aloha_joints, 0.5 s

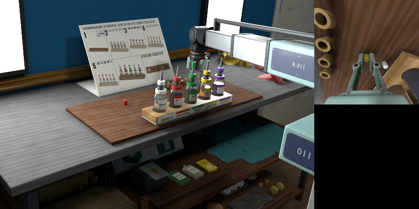R joints 109 84 174 175 0 -84 52, -211 -761 33, 0 0 -100, -33 94 0, 13. Torso joints 655. Base. Camera 900 277 588, -60 -69 -39, -77 64 5
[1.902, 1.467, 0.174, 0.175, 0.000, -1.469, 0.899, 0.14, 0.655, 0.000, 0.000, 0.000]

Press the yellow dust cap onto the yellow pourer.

[1.894, 1.517, 0.160, 0.160, 0.000, -1.519, 0.907, 0.00, 0.655, 0.000, 0.000, 0.000]
